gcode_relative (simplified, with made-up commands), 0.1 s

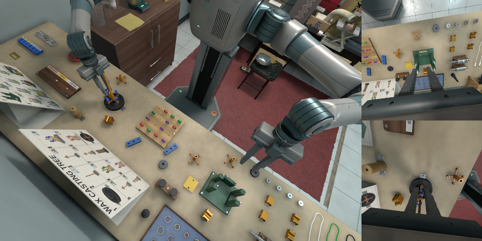R 623 -263 932, -1 23 -97, -100 0 1, 21. L 604 454 1120, 26 0 -97, 0 100 0, 35. Base. Camera 906 287 1696, -44 -18 -88, -58 81 12

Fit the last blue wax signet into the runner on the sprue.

T1 G91 G1 X0.3 Y-0.5 Z-1.0 A0.0 B0.0 C0.0 S0.1
